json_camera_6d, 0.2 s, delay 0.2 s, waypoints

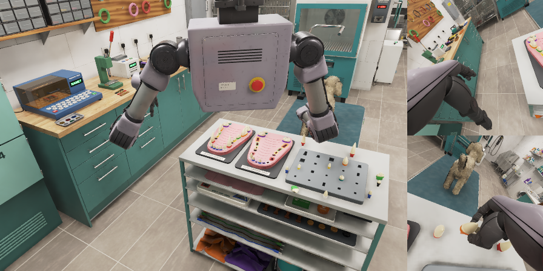R 628 -24 1541, 6 85 52, 71 -40 57, 9, tips 13 28 124, 22 60 125, 5 43 67, -11 40 60, -27 38 54. L -261 -136 1455, 5 85 52, 1 52 -85, 96, tips 15 12 123, 26 -105 124, 5 -106 125, -16 -106 122, -40 -102 103. Base. Camera 922, -5 -85 -52
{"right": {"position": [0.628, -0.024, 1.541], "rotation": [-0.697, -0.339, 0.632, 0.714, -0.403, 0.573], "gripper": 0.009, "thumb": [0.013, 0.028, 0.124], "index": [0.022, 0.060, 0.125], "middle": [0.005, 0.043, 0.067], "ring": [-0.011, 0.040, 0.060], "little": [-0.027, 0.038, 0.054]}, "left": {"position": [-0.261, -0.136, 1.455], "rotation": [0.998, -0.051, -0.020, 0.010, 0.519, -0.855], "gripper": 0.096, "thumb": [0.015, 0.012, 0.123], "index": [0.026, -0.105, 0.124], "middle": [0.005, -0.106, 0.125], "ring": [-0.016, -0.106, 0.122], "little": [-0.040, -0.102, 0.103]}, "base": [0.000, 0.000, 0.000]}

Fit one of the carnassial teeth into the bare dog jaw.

{"right": {"position": [0.556, -0.052, 1.536], "rotation": [-0.913, -0.173, 0.369, 0.405, -0.496, 0.768], "gripper": 0.000, "thumb": [0.018, 0.045, 0.119], "index": [0.020, 0.043, 0.118], "middle": [0.005, 0.043, 0.065], "ring": [-0.011, 0.041, 0.057], "little": [-0.027, 0.039, 0.052]}, "left": {"position": [-0.262, -0.136, 1.455], "rotation": [0.999, -0.050, -0.019, 0.010, 0.519, -0.855], "gripper": 0.096, "thumb": [0.015, 0.012, 0.123], "index": [0.026, -0.105, 0.124], "middle": [0.005, -0.106, 0.125], "ring": [-0.016, -0.106, 0.122], "little": [-0.040, -0.102, 0.103]}, "base": [0.000, 0.000, -0.001]}
